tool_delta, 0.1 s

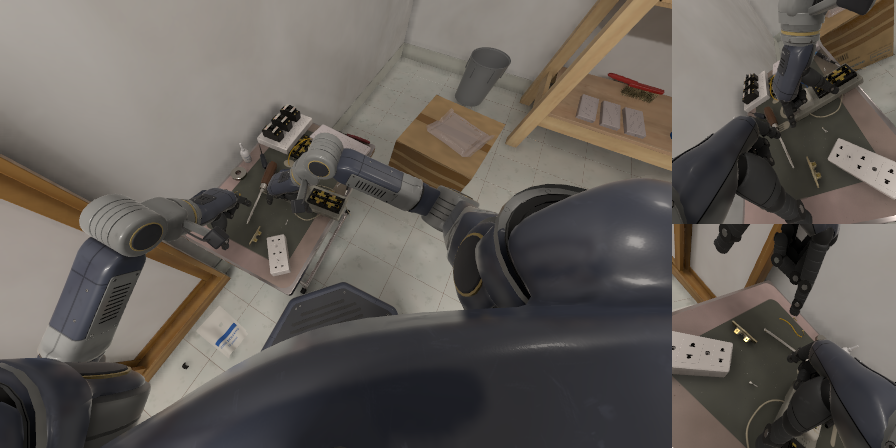R -133 547 324, 2 100 -1, -97 2 24, 72, tips 15 -12 123, 15 106 124, 6 43 74, -10 40 67, -22 39 60. L -236 481 236, 0 100 0, -29 0 -96, 72, tips 15 12 123, 15 -105 124, 6 -43 74, -9 -40 66, -21 -39 60. Camera 1083, 0 90 44, 100 0 0

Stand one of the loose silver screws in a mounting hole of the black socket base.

R510514505498500493499t500500500i500500500m500500500r500500500l501500500 L500500500500500500501t500500500i500500501m500500501r500500500l500500501
